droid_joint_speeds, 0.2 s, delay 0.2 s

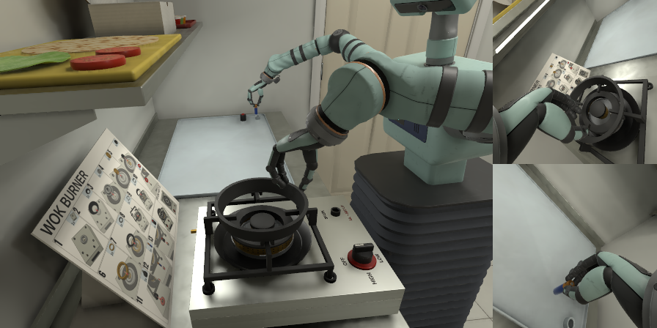R joints 24 108 -45 77 140 -38 -14, 434 -651 111, 0 -1 -100, 99 -13 0, 6, tips 13 29 104, 20 48 105, 5 48 105. L joints 94 96 -75 107 127 -66 16, 497 309 257, 0 0 -100, -82 57 0, 22, tips 13 -22 104, 20 -56 105, 5 -56 105. Torso joints 241. Base. Camera 616 755 537, -8 -88 -47, -99 11 -4

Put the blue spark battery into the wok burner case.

[0.17, -0.05, 0.28, 0.89, -1.52, -0.19, 1.76, 1.00, 0.000, 0.000, 0.000, 0.000, 0.000, 0.000, 0.000, 0.000, 0.000, 0.00, 0.00, 0.00, 0.00, 0.00, 0.00, 0.00, 0.74, 0.000, 0.000, 0.000, 0.000, 0.000, 0.000, 0.000, 0.000, 0.000, 0.000, 0.000, 0.000, 0.00]
